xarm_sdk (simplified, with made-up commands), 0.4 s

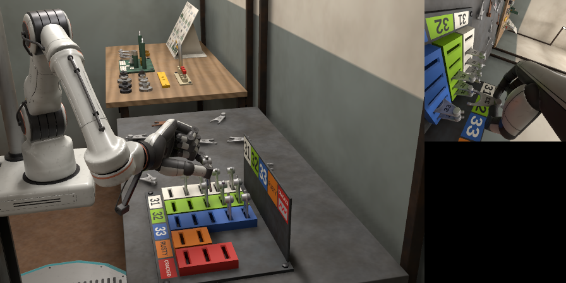R 488 -391 159, 94 5 -33, -4 100 6, 9, tips 24 42 155, 26 80 157, 9 64 89, -15 61 80, -31 60 72. Base. Camera 290 -1461 665, 17 91 -38, 98 -20 -2
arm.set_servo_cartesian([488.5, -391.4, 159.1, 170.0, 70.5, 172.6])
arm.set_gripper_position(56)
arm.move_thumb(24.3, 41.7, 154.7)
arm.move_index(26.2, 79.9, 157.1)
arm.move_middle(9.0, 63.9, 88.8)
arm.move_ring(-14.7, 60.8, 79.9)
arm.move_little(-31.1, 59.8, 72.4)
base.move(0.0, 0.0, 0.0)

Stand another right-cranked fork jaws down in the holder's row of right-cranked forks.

arm.set_servo_cartesian([492.7, -415.9, 104.4, 169.0, 67.7, 170.7])
arm.set_gripper_position(0)
arm.move_thumb(25.3, 52.9, 150.5)
arm.move_index(28.1, 69.0, 151.5)
arm.move_middle(9.0, 63.3, 89.3)
arm.move_ring(-15.0, 61.3, 79.6)
arm.move_little(-30.3, 59.3, 72.8)
base.move(-0.1, -0.1, 0.0)
